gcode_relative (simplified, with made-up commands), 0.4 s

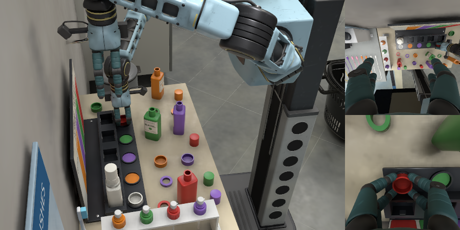R 488 -35 827, 0 -1 -100, -6 100 -1, 20, tips 19 -18 130, 19 18 130, -19 18 130, -19 -18 130. L 499 302 1259, 0 0 -100, 0 -100 0, 112, tips 19 66 131, 19 -66 131, -19 -66 131, -19 66 131. Base. Camera 460 1059 1789, -10 -75 -66, -99 13 0

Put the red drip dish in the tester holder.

T1 G91 G1 X-0.1 Y-0.1 Z4.9 A0.0 B0.0 C0.0 S5.2
